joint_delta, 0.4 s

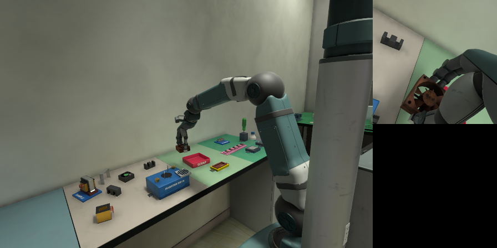R joints 0 14 94 40 10, 629 21 150, -6 10 -99, 99 -13 -8, 50, tips 15 14 124, 23 79 125, 6 79 125. Torso joints 482. Camera -162 460 469, 84 -50 -22, -52 -85 -5

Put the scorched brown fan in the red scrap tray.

R578578412505496485t503539489i498479496m500480494
